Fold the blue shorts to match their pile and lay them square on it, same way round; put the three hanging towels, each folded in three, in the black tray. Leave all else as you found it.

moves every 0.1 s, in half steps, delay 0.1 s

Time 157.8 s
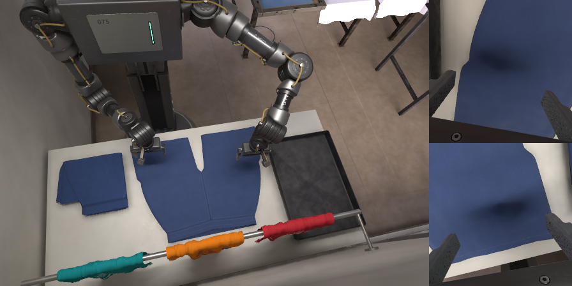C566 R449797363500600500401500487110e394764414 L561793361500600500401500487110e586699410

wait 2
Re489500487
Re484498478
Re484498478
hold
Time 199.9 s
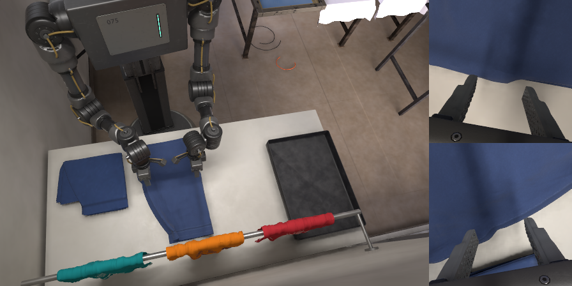C566 R448804339504599484519483403060e388763398 L499804349503599483481517597059e503757424

R505528496507500502500 L500528497507500502500e526498496
R506530498508500501500 L500532497508500501500
R507532499508500501500 L499532496508500501500
R506534498507500502500 L499532496508500503500
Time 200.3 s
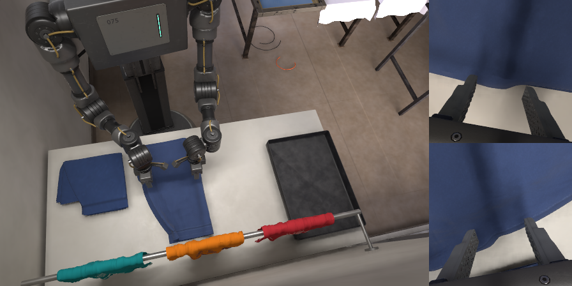C566 R449810338503599489520488403060e392763399 L499810349503599488480512597059e509756422

R506536498508500503500 L497536497508500503500
R506536498508500503500 L499534496508500501500
R506532498507500502500 L499532496508500501500
R505528496506500500500 L499528496507500502500
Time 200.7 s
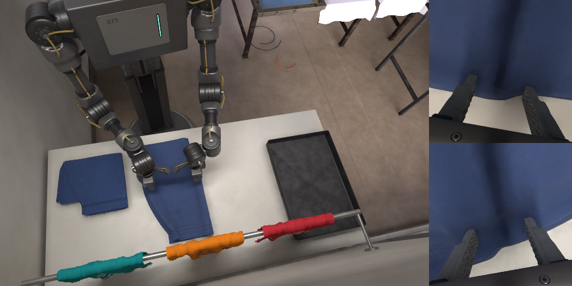C566 R450817338501600495520495402060e398762398 L499817348501600495480506598059e513753418

R503524497506500500500 L499524498505500503500
R504520499506500500500 L499520498504500502500
R503514500 L502514499503500500500
R503508500 L500508500
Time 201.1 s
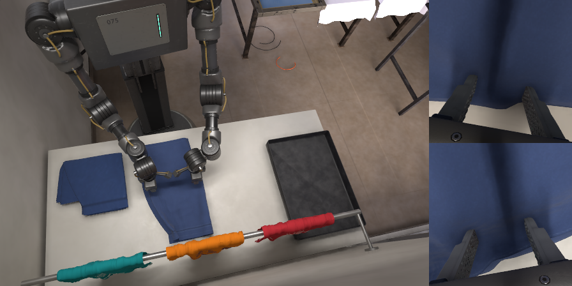C566 R451823337500600499520499402060e402761397 L499823347500600499480501598059e515751414

R500508500501500502500 L500508500
hold
hold
R500508500500500500494 L500508500500500500495
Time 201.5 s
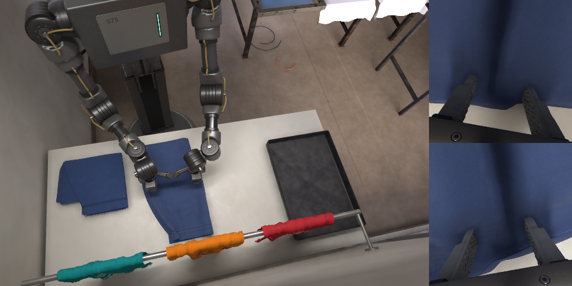C566 R451823337500600500520500402060e402761397 L499823347500600499480501598059e515750414

hold
R500508500500500500494
hold
R500508500500500500493 L501506502503500500493
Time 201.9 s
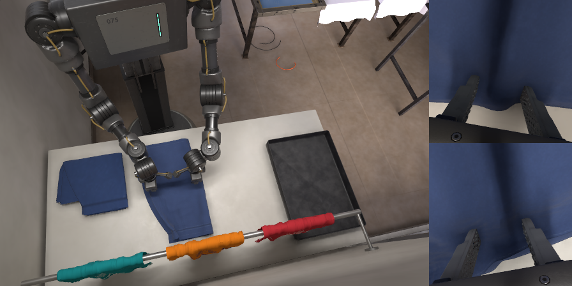C566 R451823337500600500520500402055e402761397 L499823347500600499480501598054e515750414

hold
R500508500502500499494 L500508500500500500494
hold
L500506503
